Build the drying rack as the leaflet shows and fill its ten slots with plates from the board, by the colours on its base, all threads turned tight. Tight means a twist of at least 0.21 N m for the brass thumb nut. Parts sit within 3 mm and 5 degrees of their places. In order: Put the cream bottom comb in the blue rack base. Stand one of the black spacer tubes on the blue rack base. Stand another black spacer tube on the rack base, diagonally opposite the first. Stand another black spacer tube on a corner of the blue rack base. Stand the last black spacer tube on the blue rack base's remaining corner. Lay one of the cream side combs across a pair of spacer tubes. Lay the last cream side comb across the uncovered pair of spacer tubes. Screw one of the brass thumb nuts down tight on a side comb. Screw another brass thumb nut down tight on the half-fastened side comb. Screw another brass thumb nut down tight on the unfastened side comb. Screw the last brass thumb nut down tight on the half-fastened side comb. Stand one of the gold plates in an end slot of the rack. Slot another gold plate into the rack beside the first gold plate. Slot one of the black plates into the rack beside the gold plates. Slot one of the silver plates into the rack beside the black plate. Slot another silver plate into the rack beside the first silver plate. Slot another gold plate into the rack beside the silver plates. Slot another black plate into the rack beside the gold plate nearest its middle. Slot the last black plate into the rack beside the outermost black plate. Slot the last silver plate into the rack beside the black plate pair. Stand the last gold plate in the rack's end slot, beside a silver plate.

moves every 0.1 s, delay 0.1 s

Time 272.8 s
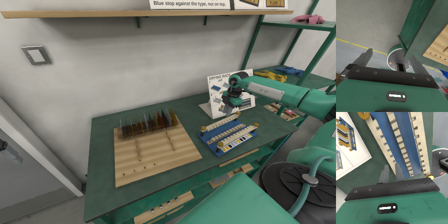C539 R585626400500600500531500405018e634564322 L374596293500600499584500554110e348554205 E468538

R468496504500481501500
R468496505501481501500
R468497505501481500500
R468497504500481500500e483504520
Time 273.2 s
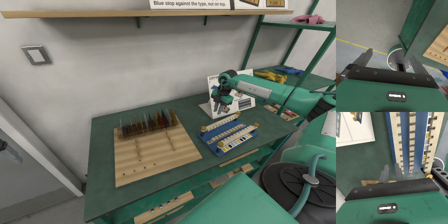C539 R572624402500600500556500417018e628566329 L374596293500600499584500554110e348554205 E468538

R468496504500481500500e481502521
R468495505501481500500
R468497505501481500500
R468497505500481500500
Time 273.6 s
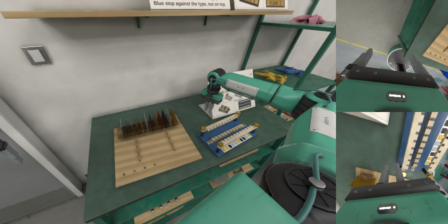C539 R559623405500600500577500436018e621567336 L374596293500600499584500554110e348554205 E468538

R469496504500481500500
R468496504500481500500
R468496505500481500500
R468496505501481500500
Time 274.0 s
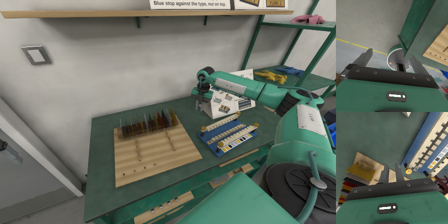C539 R545623407500600500591500459018e612569344 L374596293500600499584500554110e348554205 E468538

R468496505501482500500
R468497504500481500500
R468497505500481500500
R469498505501481500500
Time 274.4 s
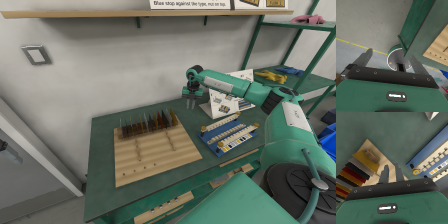C539 R533622409500600500598500482018e605570348 L374596293500600499584500554110e348554205 E468538

R468499505501481500500
R468500504500481500500
R468501504500481501500
R469504505500482501500
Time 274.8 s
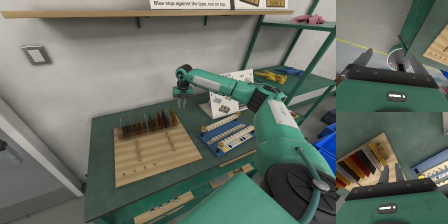C539 R519622412500600500599500513018e592572355 L375596293500600499584500554110e348554205 E468538

R471508505501483500500
R480514503501488500500
R491518500500494500500
R498513499
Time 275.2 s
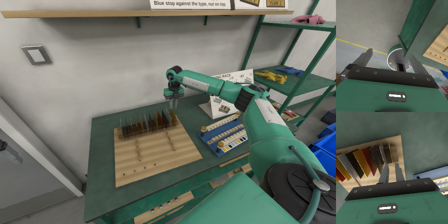C539 R509626413500600500594500533018e584574358 L375596293500600499584500554110e348554205 E468538

hold
hold
hold
hold
R501499499
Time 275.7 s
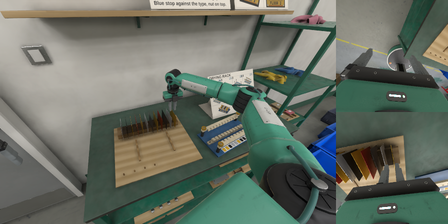C539 R508629413500600500594500534018e584574358 L375596293500600499584500554110e348554205 E468538

R502499499
hold
hold
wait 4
R501510499
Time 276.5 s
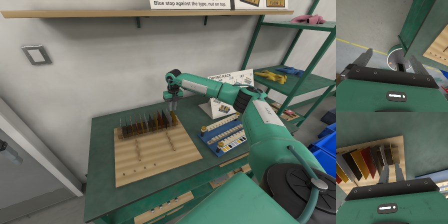C539 R508629413500600500594500534018e584574358 L375596293500600499584500554110e348554205 E468538

R502521500
R502524500e497506500
R501519499
R500509499
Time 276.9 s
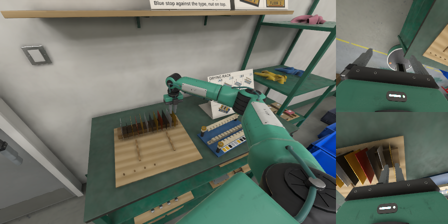C539 R509637414500600499594500534018e584577357 L375596293500600499584500554110e348554205 E468538

hold
hold
R500499499501500500482
hold
hold
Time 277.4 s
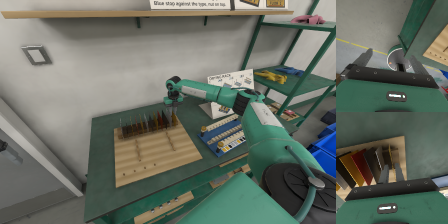C539 R509639414500600500594500534008e584577357 L375596293500600499584500554110e348554205 E468538

hold
hold
hold
R500486499
R501473499
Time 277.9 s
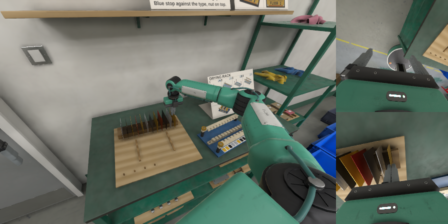C539 R509637413500600500594500534000e584577357 L375596293500600499584500554110e348554205 E468538

R505461496
R512459491500499500500
R525463484500498500500
R537472476499497500500
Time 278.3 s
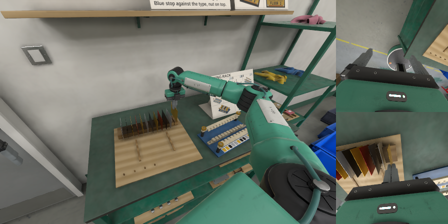C539 R514622410500600501594500535000e591571356 L375596293500600499584500554110e348554205 E468538

R545481470499497500500
R547487468500496500500
R547492468500496500500
R548495468499497500500
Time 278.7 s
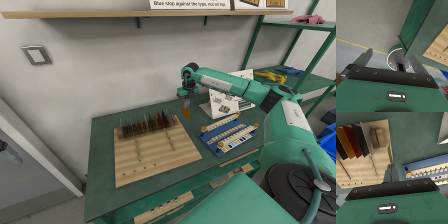C539 R532616398500600501592500540000e610568345 L374596293500600499584500554110e348554205 E468538

R548496468499497499500
R548496468499496499500
R548498467499496500500
R548500468499496500500
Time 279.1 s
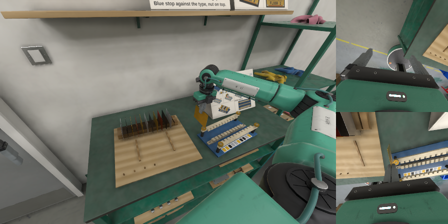C539 R552614386500600500590500545000e627565330 L374596293500600499584500554110e348554205 E468538

R547502468500497500500
R543506470500497500500
R532511478
R519515487499498499500
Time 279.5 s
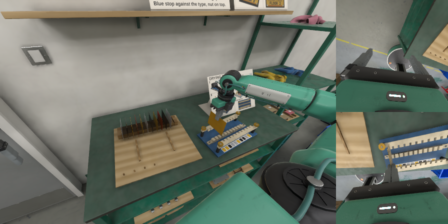C539 R570617375500600500588500548000e640560313 L374596293500600499584500554110e348554206 E468538

R507513494
R502508498
R500503499
hold
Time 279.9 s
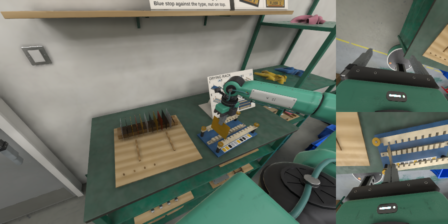C539 R572622374501600500587500549000e641560311 L374596293500600499584500554110e348554205 E468538

hold
hold
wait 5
R499501500
R498503501
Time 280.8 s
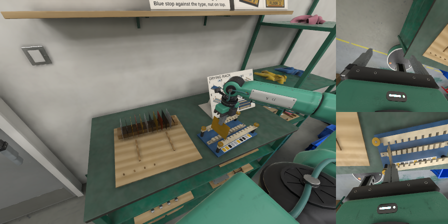C539 R572622374501600500587500549000e641560311 L374596293500600499584500554110e348554206 E468538

R498503500
R499502499
R500502499
R500503499
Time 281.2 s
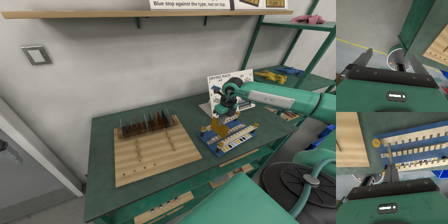C539 R571623374501600500587500549000e640560312 L374596293500600499584500554110e348554206 E468538

R500503499
R500502499
hold
hold
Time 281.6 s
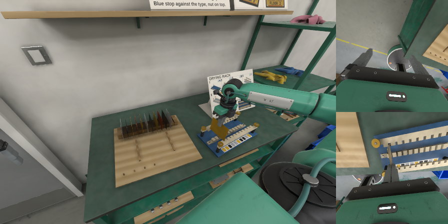C539 R571625374501600500587500549000e640560312 L374596293500600499584500554110e348554206 E468538

hold
R500506498
R500514499
R500518499
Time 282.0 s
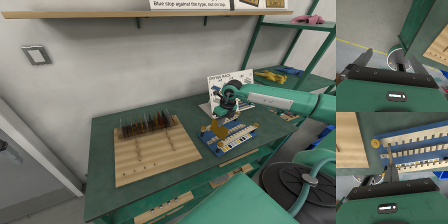C539 R571628374501600500587500549000e640560313 L374596293500600499584500554110e348554206 E468538

R500518499
R500514499
R500510499
R500508499
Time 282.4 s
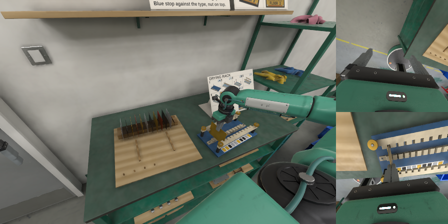C539 R571634374501600500587500549000e640560313 L374596293500600499584500554110e348554206 E468538

R500507499
hold
R499500499
hold
hold
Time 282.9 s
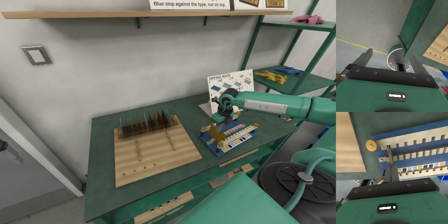C539 R571636374501600500587499549000e639561314 L374596293500600499584500554110e348554206 E468538

R500500499500500501513
hold
hold
hold
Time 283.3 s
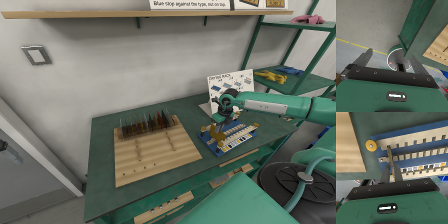C539 R571636374500600499587500549013e639561314 L374596293500600499584500554110e348554206 E468538

hold
hold
R500488499
R497477500e500503501
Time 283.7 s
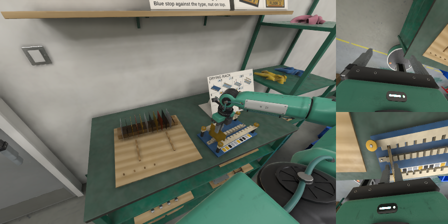C539 R571635374500600499587500549013e640560313 L374596293500600499584500554110e348554205 E468538

R485472504500501500500
R470474508500502500505
R458481513500502499500
R453488515500502499500e471511542
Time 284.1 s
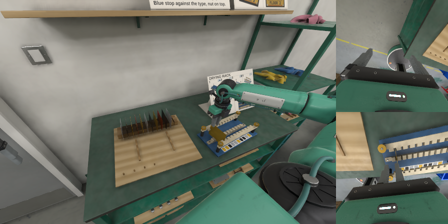C539 R560624378500600500588500547018e634563321 L374595293500600499584500554110e348554206 E468538

R450493515500503500500e467509542
R450494515
R451495515501502500500
R450496515501503500500
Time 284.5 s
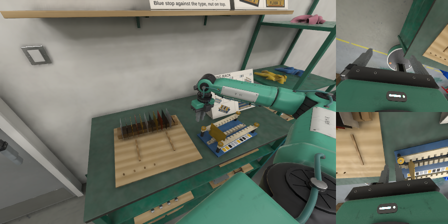C539 R540622384501600500590500544018e620567337 L374596293500600499584500554110e348554205 E468538

R450497516501503500500
R450497515500503500500
R450497515
R450497515500502500500e454501526
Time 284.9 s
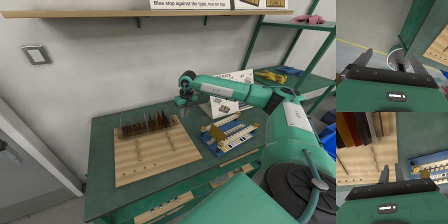C539 R519622391501600499591500540018e602570350 L374596293500600499584500554110e348554205 E468538

R451497515501503500500e451500524
R451497516501503501500
R451500515501502501500
R451502516501502500500
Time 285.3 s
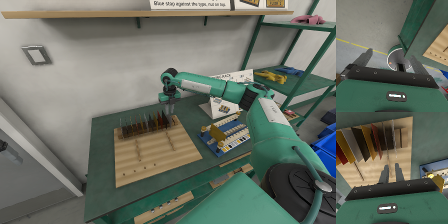C539 R498622398500600500593500537018e583571358 L375596293500600499584500554110e348554205 E468538

R452506515501503500500
R457511513
R473516508
R490518503
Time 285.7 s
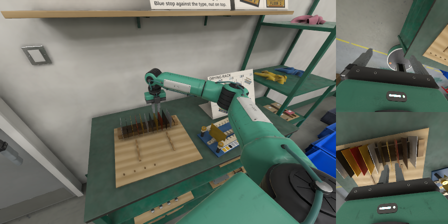C539 R481626403501600500594499535018e566573362 L375596293500600499584500554110e349554205 E468538

R500512501
hold
R501499499500501500500
R500499499
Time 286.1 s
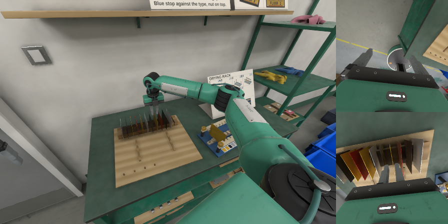C539 R481629403501600500594499534018e565575362 L375596293500600499584500554110e348554205 E468538

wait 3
R501499499
hold
hold
R501510499
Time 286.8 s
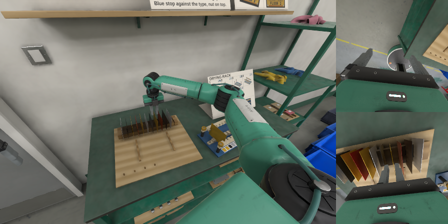C539 R481629403501600500594499534018e565575362 L375596293500600499584500554110e348554205 E468538

R501520500
R501524500
R501518500
R501510499
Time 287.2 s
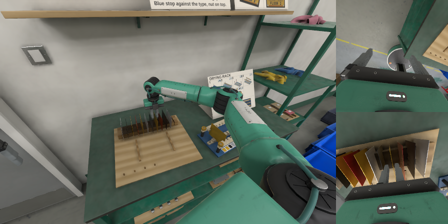C539 R481638403501600500594499534018e564578361 L375596293500600499584500554110e348554205 E468538

hold
hold
R501499499500500500482
R501499499
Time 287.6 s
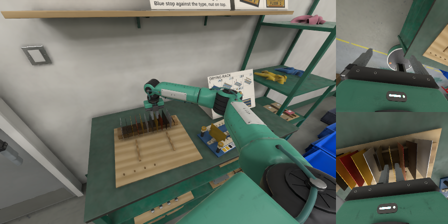C539 R481639403501600500594499534006e564579361 L375596293500600499584500554110e348554205 E468538

hold
hold
hold
hold
R501488499
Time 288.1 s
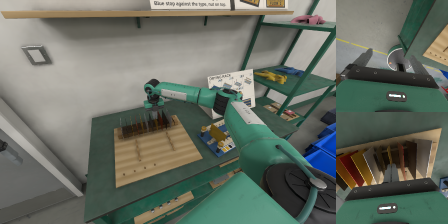C539 R481639403501600500594499534000e564579361 L375596293500600499584500554110e348554205 E468538

R501475499
R501463499
R504457498
R512454496500499500500
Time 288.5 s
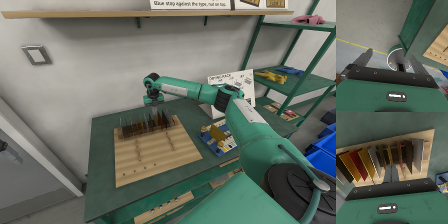C539 R481626403501600500594499534000e565573362 L375596293500600499584500554110e348554205 E468538

R521454493
R533461490500498500500
R541469487500498500500
R548480486500498500500
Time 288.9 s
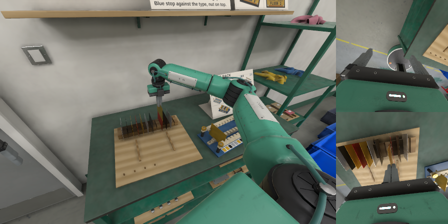C539 R493610400501600500593499536000e577567360 L375596293500600499584500554110e348554205 E468538

R551487485500498500500
R552493485499497500500e546495483
R551497484499497500500
R552499484
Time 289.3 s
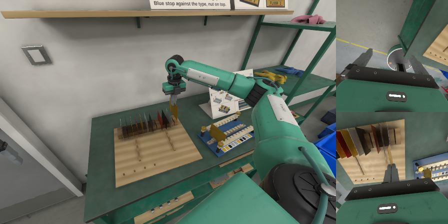C539 R511606395500600500592500539000e592566355 L375596293500600499584500554110e348554205 E468538

R552500484500498500500
R552499485500497500500
R552499484499497500500
R551500484499497499500
